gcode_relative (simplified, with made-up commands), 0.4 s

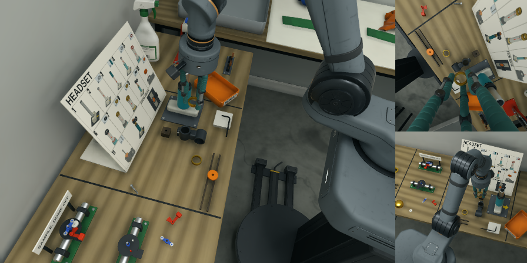R 534 -31 209, 0 0 -100, 91 41 0, 34. Base. Camera 341 475 792, 19 -56 -81, -90 -42 8

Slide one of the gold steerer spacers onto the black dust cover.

G91 G1 X55.7 Y-71.2 Z21.7 A0.0 B0.0 C0.0 S28.8
